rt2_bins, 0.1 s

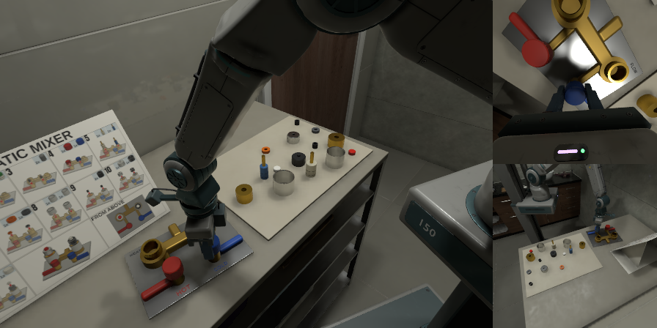R 535 -252 55, 2 -1 -100, -32 -95 0, 38. Base. Camera 542 142 571, -21 -76 -62, -94 32 -8

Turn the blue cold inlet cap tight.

0 128 128 128 129 128 87 177 128 128 128
